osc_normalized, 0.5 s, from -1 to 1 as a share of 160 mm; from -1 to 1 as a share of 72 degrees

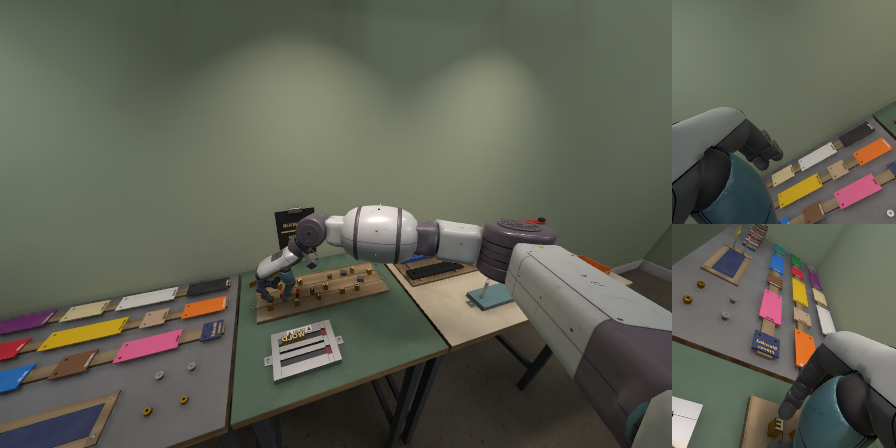R 731 -37 78, 0 4 -100, 31 95 4, 12, tips 21 35 153, 23 81 154, 9 54 93. L 560 378 478, 0 0 -100, -100 0 0, 119, tips 22 14 152, 30 -130 154, 6 -130 154. Camera 211 -32 596, 82 -31 -48, -35 -94 0

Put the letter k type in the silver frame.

[0.299, 0.122, -0.049, 0.005, -0.003, 0.461, 0.80, 0.000, 0.000, 0.000, 0.000, 0.000, 0.000, 0.000, 0.000, 0.000, 0.000, 0.000, 0.000, 0.000, 0.000, 0.000, -1.00, 0.000, 0.000, 0.000, 0.000, 0.000, 0.000, 0.000, 0.000, 0.000]
